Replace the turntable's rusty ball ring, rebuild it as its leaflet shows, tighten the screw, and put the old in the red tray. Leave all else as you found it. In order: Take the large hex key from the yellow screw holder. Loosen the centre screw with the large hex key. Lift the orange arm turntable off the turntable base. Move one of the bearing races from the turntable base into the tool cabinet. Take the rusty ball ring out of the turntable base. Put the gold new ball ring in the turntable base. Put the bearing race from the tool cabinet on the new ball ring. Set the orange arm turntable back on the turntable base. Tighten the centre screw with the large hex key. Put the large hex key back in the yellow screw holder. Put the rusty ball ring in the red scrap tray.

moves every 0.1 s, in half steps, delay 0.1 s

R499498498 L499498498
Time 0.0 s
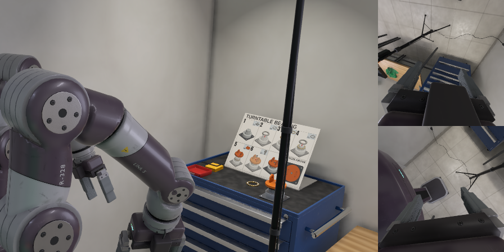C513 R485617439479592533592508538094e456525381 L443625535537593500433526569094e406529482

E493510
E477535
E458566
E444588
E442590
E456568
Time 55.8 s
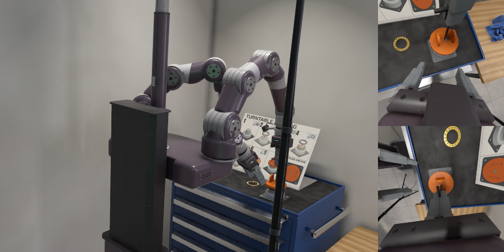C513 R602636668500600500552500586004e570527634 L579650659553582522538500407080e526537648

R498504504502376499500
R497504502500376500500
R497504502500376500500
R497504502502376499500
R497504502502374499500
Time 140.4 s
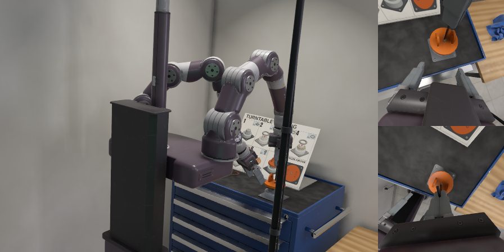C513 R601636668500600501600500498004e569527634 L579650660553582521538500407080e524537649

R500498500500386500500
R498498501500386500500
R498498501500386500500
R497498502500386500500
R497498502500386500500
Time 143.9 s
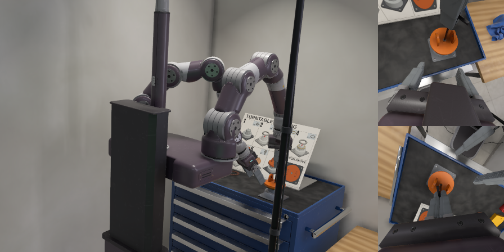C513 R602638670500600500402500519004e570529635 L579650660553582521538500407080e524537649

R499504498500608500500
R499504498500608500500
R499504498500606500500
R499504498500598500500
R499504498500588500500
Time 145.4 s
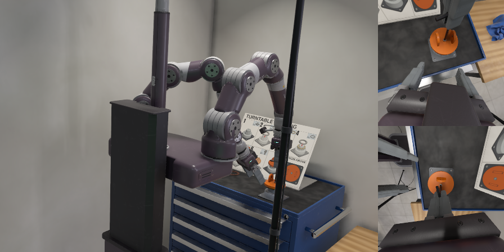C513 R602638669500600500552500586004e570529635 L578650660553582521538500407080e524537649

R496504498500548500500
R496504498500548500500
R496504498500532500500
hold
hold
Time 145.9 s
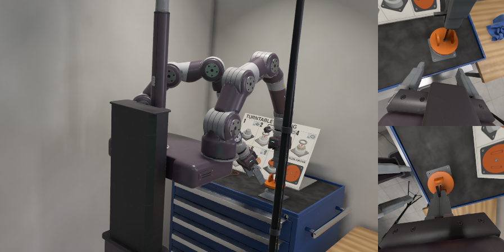C513 R602638669501600500577499564004e570528635 L578650660553582521538500407080e524537649

R499506498
R497508500500510503500
R496508498498536501500
R496508498500560500500
R496508498500548500500 L498500501
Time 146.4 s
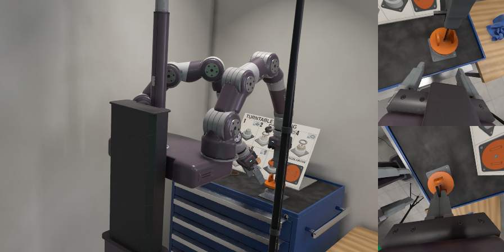C513 R602638669500600500583499556004e570529635 L578650660553582521538500407080e524537649

R496508498498524501500
hold
hold
R498502497498484501500
R499496498498468501500
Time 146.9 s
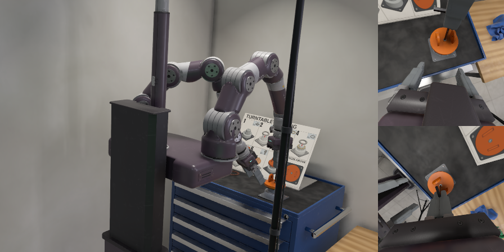C513 R602638669501600501593499538004e570528635 L578650660553582521538500407080e524537650

R499486498498474501500
R497472500 L497496500500500497460
R496452498502498499500 L497494502504504492460
R492438499502504499500 L498490507507508484461
R479446499507528502500 L501482514512514470500
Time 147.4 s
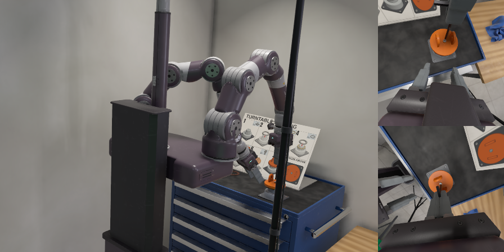C513 R602633668500600500585500552004e568525633 L579650660555581522537500407040e524537649

R462462500511554504500e489484486 L502476519517518458500e506526511
R449476500515576509500 L503472520521522450500
R443482499519586511500 L502470522525522444500
R448486498517580512500 L500468523526520443500
R455490498514568514500 L500466523528518442500
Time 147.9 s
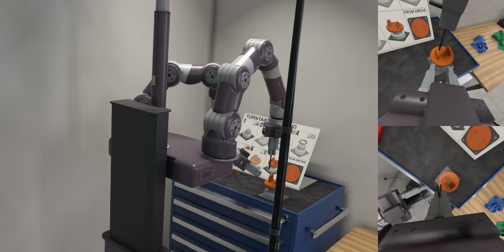C513 R593623668499599512600501504004e561517625 L580644665583552521522504402030e525545653

R466492499510548512500 L499466521531516442500
R479496499506528508500 L498468522529514446500
R490498500502514503500 L507476518522510460500
L517484515513504474500
L522492508506502488500
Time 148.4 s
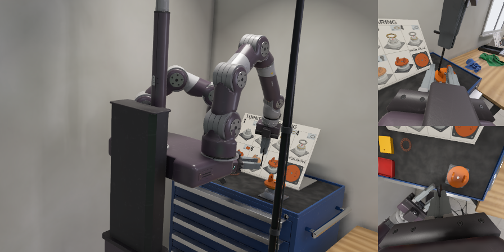C513 R586622668497598521593510466004e557514622 L581636670599506515513519403030e527564662

L518496503502500496470
L508498501
hold
hold
hold
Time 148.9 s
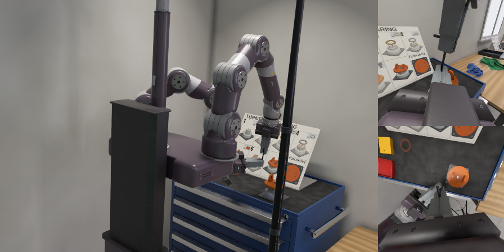C513 R586622668497598521593510466004e557514622 L585635671599500514514521403003e528567663

hold
hold
R496498498500500500532
hold
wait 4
R497496500
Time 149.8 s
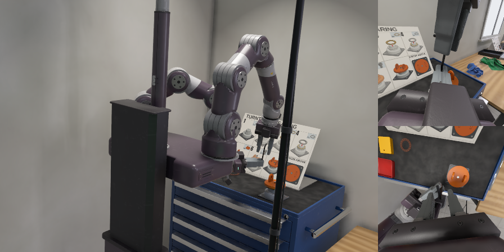C513 R585622668497598521593510466036e557514622 L585635671599500514514521403003e528566663

R498486497
R498474494
R500454490
R505440483499502498500
R527450463499506493500
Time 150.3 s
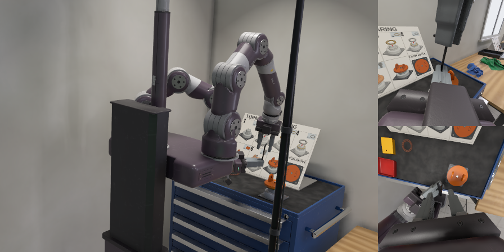C513 R586617667497598521593510466036e555511619 L586635671599500514514521403003e528566663

R549470443497512487500 L496498501
R568486428496516483500 L492500509502498506500
R577494423497520480500 L486500524507496515500
R577498420495520478500 L472500548514492527500
R577498420497520477500 L457500568520488538500
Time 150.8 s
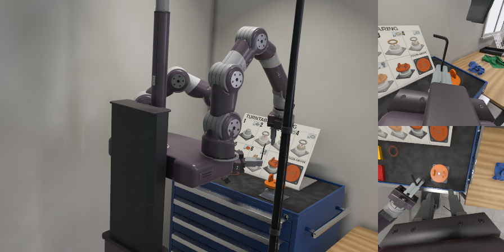C513 R599610652510598520590500456036e553507609 L584635674599505516514524404003e528564665

R569498427497518477500 L444502583522486547500
R561496436497516480500 L438502593523484548500
R544496452499512486500 L435504598522486547500
R529498469500508490500 L436506600522488547500
R513498484498504494500 L433506599519490546500
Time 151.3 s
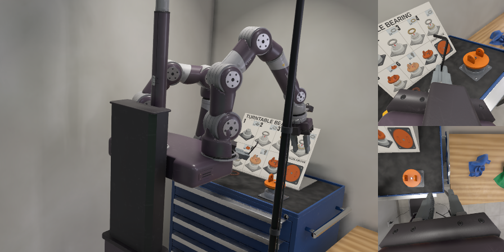C513 R617609635528595516581485443036e555507604 L571636695588537530510547412003e519546677

L433506599517492543500
L432508598515494542500
L434510597515496542500
L435514595514498540500
L435518595511500540500
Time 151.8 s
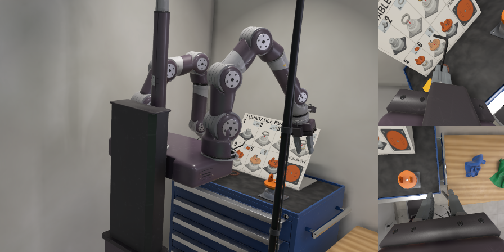C513 R619609633531594515580483442036e555507604 L554639720567561541493561421003e507535690

L436522592508502539500
L434528591507504538500
L436538587504508537500
L441546580502510537500
L450554568499512537500
